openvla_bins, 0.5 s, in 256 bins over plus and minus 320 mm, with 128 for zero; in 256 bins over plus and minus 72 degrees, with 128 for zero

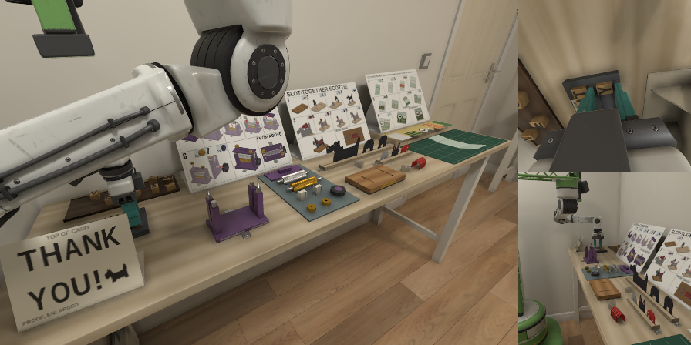R -327 115 605, 4 89 46, 47 39 -79, 37. Base. Camera 414, -4 -89 -46

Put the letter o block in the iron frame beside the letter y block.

115 109 146 126 88 107 108 128 128 128
